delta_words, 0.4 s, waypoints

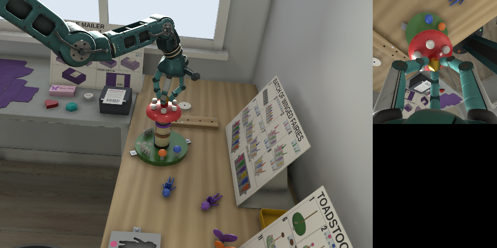R -18 562 935, -17 98 -8, -91 -18 -38, 25, tips 0 -23 152, 17 10 153, -17 10 153. Base. Camera 785, 6 58 81, 100 -10 0

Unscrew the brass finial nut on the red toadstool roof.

R up 2 near 1 cw 36 open 8t500495500i505503500m495503499 B500500500
